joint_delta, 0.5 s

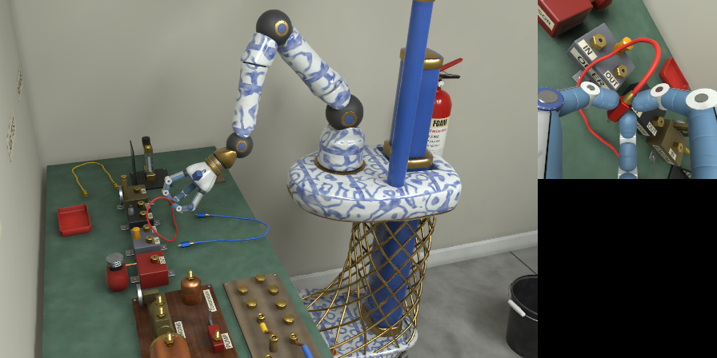R joints 4 35 22 130 15 -40 48, 594 130 937, 80 15 -57, 38 -87 30, 14, tips 0 -17 132, 12 7 131, -12 7 131. Torso joints 558. Base. Camera 641 1475 1750, -21 -85 -48, -97 22 2

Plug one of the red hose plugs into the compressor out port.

R352677513365657221525486t500507495i500497499m501495498 B500500500
